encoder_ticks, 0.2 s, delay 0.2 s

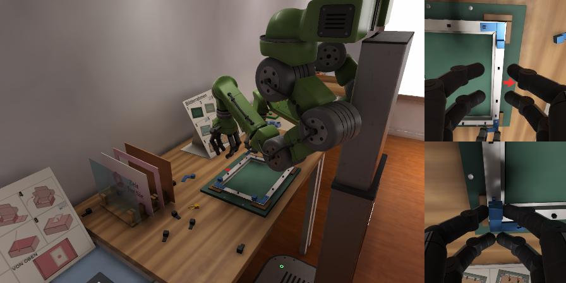R joints -16 -46 54 109 126 138 53, 336 -134 71, 15 1 -99, 0 100 1, 13, tips 18 -13 147, 18 15 147, -18 8 146, -18 -8 146. L joints -20 -59 93 86 112 159 -48, 335 94 157, 4 -6 -100, 100 2 3, 25, tips 18 21 147, 18 -20 147, -18 -19 147, -18 20 147. Torso joints 728. Base. Camera -189 880 668, 54 -72 -44, -81 -58 -3
1867,1521,2661,3286,3477,3615,2650,13,18,-13,147,18,15,147,-18,8,146,-18,-8,146,1821,1377,3102,3030,3328,3862,1506,25,18,21,147,18,-20,147,-18,-19,147,-18,20,147,728,0,0,2048

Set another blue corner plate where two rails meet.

1882,1538,2619,3298,3511,3585,2644,0,18,-12,146,18,13,146,-18,10,146,-18,-9,146,1821,1366,3122,3022,3321,3870,1499,25,18,20,147,18,-20,147,-18,-19,147,-18,20,146,723,0,0,2048
